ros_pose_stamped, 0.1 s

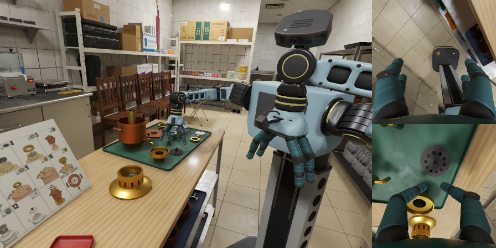R 307 -440 96, 12 12 -98, -70 71 0, 23, tips 19 -19 131, 19 20 131, -19 66 131, -19 -66 131. L 361 195 285, 0 0 -100, 0 -100 0, 112, tips 19 66 131, 19 -66 131, -19 -66 131, -19 66 131. Base. Camera 765 452 510, -48 -82 -31, -87 49 5
right_pose: {position: {x: 0.3070, y: -0.4400, z: 0.0961}, orientation: {x: -0.380, y: 0.921, z: 0.034, w: 0.080}}
right_gripper: {position: 0.0231}
right_thumb: {thumb_x: 0.0186, thumb_y: -0.0195, thumb_z: 0.1307}
right_index: {index_x: 0.0186, index_y: 0.0198, index_z: 0.1309}
right_middle: {middle_x: -0.0186, middle_y: 0.0662, middle_z: 0.1312}
right_ring: {ring_x: -0.0186, ring_y: -0.0663, ring_z: 0.1313}
left_pose: {position: {x: 0.3609, y: 0.1951, z: 0.2846}, orientation: {x: 1.000, y: 0.000, z: -0.001, w: 0.000}}
left_gripper: {position: 0.1117}
left_thumb: {thumb_x: 0.0186, thumb_y: 0.0661, thumb_z: 0.1310}
left_index: {index_x: 0.0186, index_y: -0.0661, index_z: 0.1311}
left_middle: {middle_x: -0.0186, middle_y: -0.0661, middle_z: 0.1311}
left_ring: {ring_x: -0.0186, ring_y: 0.0661, ring_z: 0.1310}
base: {forward: 0.0000, left: 0.0000, turn_left: 0.000}

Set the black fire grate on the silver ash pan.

right_pose: {position: {x: 0.2875, y: -0.4508, z: 0.0892}, orientation: {x: -0.409, y: 0.908, z: 0.038, w: 0.080}}
right_gripper: {position: 0.0230}
right_thumb: {thumb_x: 0.0186, thumb_y: -0.0195, thumb_z: 0.1306}
right_index: {index_x: 0.0186, index_y: 0.0199, index_z: 0.1309}
right_middle: {middle_x: -0.0186, middle_y: 0.0657, middle_z: 0.1310}
right_ring: {ring_x: -0.0186, ring_y: -0.0662, ring_z: 0.1313}
left_pose: {position: {x: 0.3611, y: 0.1951, z: 0.2845}, orientation: {x: 1.000, y: 0.001, z: -0.001, w: 0.000}}
